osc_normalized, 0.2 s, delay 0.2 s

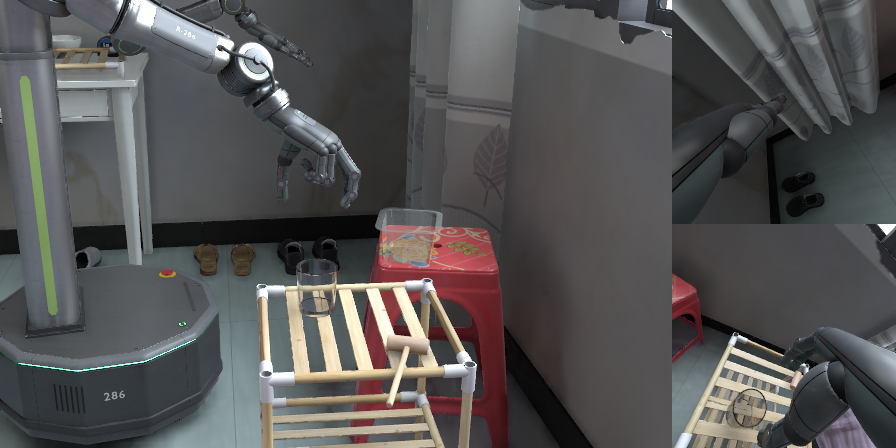R 365 -712 760, 0 0 -100, 91 -42 0, 94, tips 18 0 148, 28 111 149, 7 111 149, -12 48 79, -25 46 71. L 568 451 769, 0 0 -100, -100 0 0, 34, tips 66 -123 88, 32 -168 118, 5 -182 121, -21 -173 116, -48 -146 101. Camera -9 -1998 1205, 29 89 -35, 95 -30 1

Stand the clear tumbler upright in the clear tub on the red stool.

[-0.001, 0.002, -0.140, 0.000, 0.000, 0.000, -0.65, 0.000, 0.000, 0.000, 0.000, 0.000, 0.000, 0.000, 0.000, 0.000, 0.000, 0.000, 0.000, 0.000, 0.000, 0.000, 0.000, 0.001, -0.143, 0.000, 0.000, 0.000, 0.38, 0.000, 0.000, 0.000, 0.000, -0.006, -0.007, 0.000, 0.000, 0.000, 0.000, 0.000, 0.000, 0.000, 0.000, 0.000]
